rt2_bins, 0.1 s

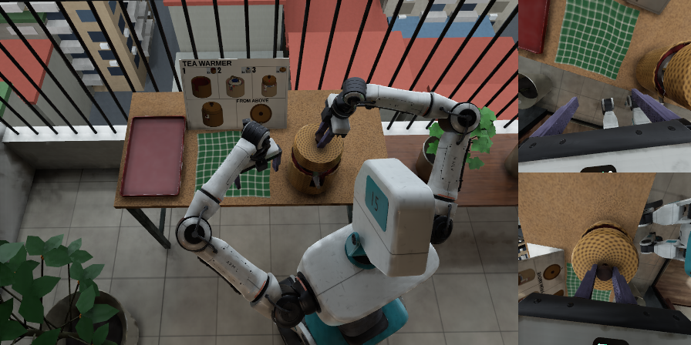R 462 -129 267, 9 20 -98, -91 41 0, 35. L 451 119 239, 0 0 -100, 0 -100 0, 128. Base. Camera -9 341 1335, 38 -19 -90, -46 -89 -1

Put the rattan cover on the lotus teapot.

0 128 128 127 128 128 128 205 128 128 128 128 128 128 0 128 128 128
